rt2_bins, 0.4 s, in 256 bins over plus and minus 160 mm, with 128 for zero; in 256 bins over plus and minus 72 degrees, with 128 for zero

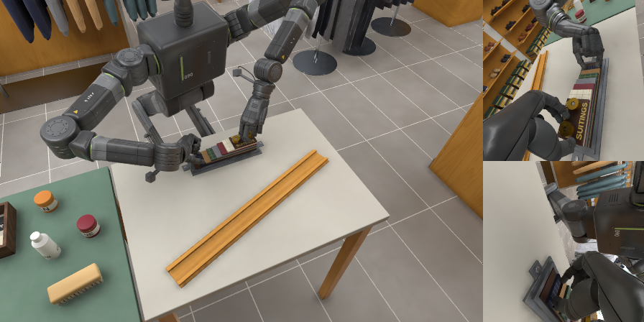R 367 -185 33, 16 60 -78, -96 27 0, 12, tips 14 28 124, 15 68 125, 6 43 73, -10 41 65, -21 40 59. L 417 -7 74, 0 0 -100, -43 90 1, 32, tips 15 -23 124, 24 -70 126, 6 -71 126, -10 -40 66, -21 -39 60. Base. Camera 1026 -527 872, -50 40 -76, 63 78 0

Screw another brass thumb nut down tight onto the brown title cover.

0 128 128 128 128 128 128 222 128 128 128 128 128 128 128 128 128 128 128 128 128 128 128 128 128 128 128 128 128 239 128 125 128 128 134 128 128 134 127 128 128 128 128 128 128 128 128 128
